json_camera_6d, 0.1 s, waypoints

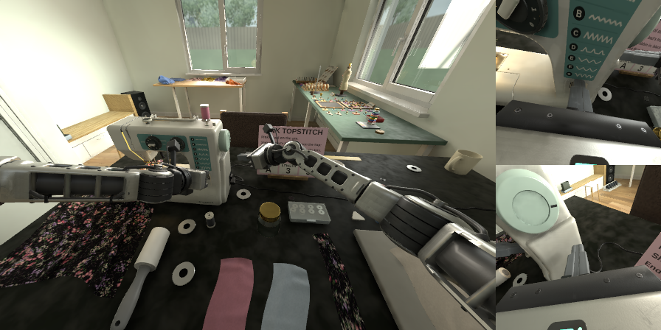R -24 -29 614, -77 2 64, 56 -46 69, 0. L -152 28 543, 17 -7 98, 98 11 -16, 0. Base. Head 6 34. Camera 478, 0 -82 -57
{"right": {"position": [-0.024, -0.029, 0.614], "rotation": [-0.306, -0.889, -0.341, 0.557, -0.458, 0.693], "gripper": 0.000}, "left": {"position": [-0.152, 0.028, 0.543], "rotation": [0.099, -0.991, -0.087, 0.981, 0.112, -0.159], "gripper": 0.000}, "base": [0.000, 0.000, 0.000], "head": [0.100, 0.601]}

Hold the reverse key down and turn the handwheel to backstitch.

{"right": {"position": [-0.026, 0.009, 0.640], "rotation": [-0.353, -0.910, -0.217, 0.674, -0.409, 0.615], "gripper": 0.000}, "left": {"position": [-0.165, 0.029, 0.518], "rotation": [0.093, -0.992, -0.086, 0.983, 0.105, -0.153], "gripper": 0.000}, "base": [0.000, 0.000, 0.000], "head": [0.095, 0.583]}
